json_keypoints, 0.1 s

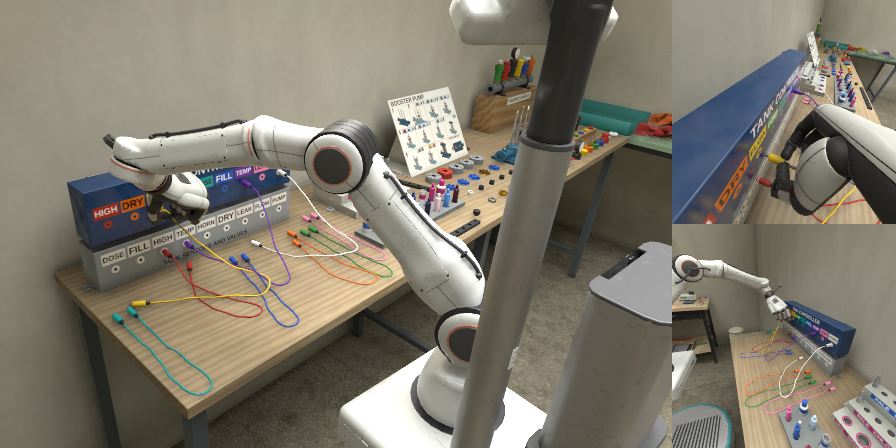R 780 213 160, 44 6 -89, 13 -99 0, 0, tips 25 52 154, 26 79 157, 9 64 89, -15 61 79, -31 59 72. Base. Camera -294 652 746, 66 -60 -46, -65 -76 6
{"arm": {"points": [726.8, 205.7, 267.8, 778.7, 222.5, 160.5, 781.3, 202.6, 160.5], "thumb": [24.9, 51.8, 154.3], "index": [26.1, 79.3, 156.7], "middle": [8.9, 63.9, 89.0], "ring": [-14.7, 61.1, 79.3], "little": [-31.2, 59.3, 72.2]}, "base": [0.0, 0.0, 0.000]}

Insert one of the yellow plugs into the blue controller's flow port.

{"arm": {"points": [736.4, 205.1, 267.7, 787.8, 223.0, 160.2, 790.7, 202.7, 160.2], "thumb": [26.9, 63.8, 149.3], "index": [28.0, 68.3, 150.7], "middle": [8.9, 63.6, 88.6], "ring": [-15.0, 61.6, 78.7], "little": [-30.3, 58.9, 72.2]}, "base": [0.2, 0.0, 0.000]}
